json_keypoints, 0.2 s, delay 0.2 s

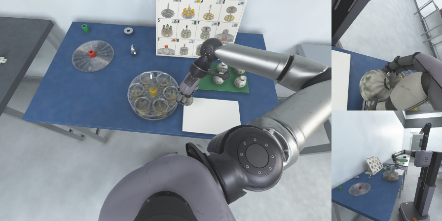R 318 -215 129, 0 -1 -100, -36 93 -1, 41, tips 13 12 104, 20 66 105, 5 67 105, -8 35 47. Base. Head -24 67. Camera 103 -26 645, 36 -16 -92, -41 -91 0
{"arm": {"points": [317.6, -213.6, 249.0, 328.9, -243.9, 129.4, 307.0, -186.4, 128.6], "thumb": [12.5, 12.5, 104.4], "index": [20.1, 66.4, 104.9], "middle": [5.5, 66.7, 105.0], "ring": [-8.3, 35.5, 46.8]}, "base": [0.0, 0.0, 0.000], "head": [-0.418, 1.171]}

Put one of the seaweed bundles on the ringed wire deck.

{"arm": {"points": [347.2, -116.4, 263.4, 355.3, -138.7, 143.5, 338.9, -95.4, 143.3], "thumb": [13.0, 24.0, 102.6], "index": [19.6, 62.1, 104.5], "middle": [5.3, 60.6, 103.3], "ring": [-8.3, 35.5, 46.7]}, "base": [0.1, 0.0, 0.000]}
